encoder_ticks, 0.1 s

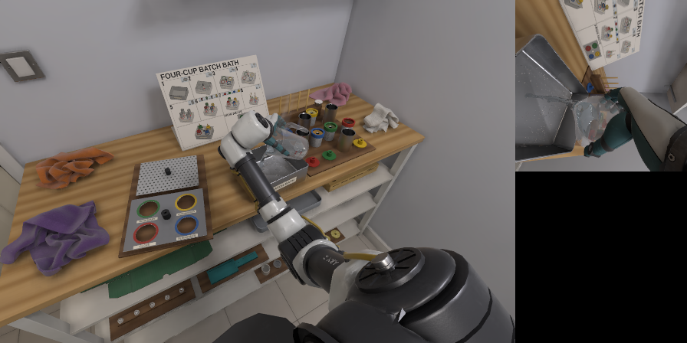R joints 27 17 90 -32 -85 -1, 504 -485 156, -23 -65 -73, 92 -38 5, 87, tips 15 -7 124, 22 96 125, 4 94 126, -13 87 122, -28 91 108. Torso joints 394. Base. Head -37 45. Camera 64 -54 638, 56 -43 -71, -60 -80 1
2359,2237,3070,1682,1085,2034,87,15,-7,124,22,96,125,4,94,126,-13,87,122,-28,91,108,394,0,0,2048,1626,2556

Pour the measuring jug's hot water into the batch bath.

2358,2219,3051,1633,1104,2026,72,14,20,127,21,76,126,4,83,125,-12,86,122,-28,91,108,394,0,0,2048,1626,2556
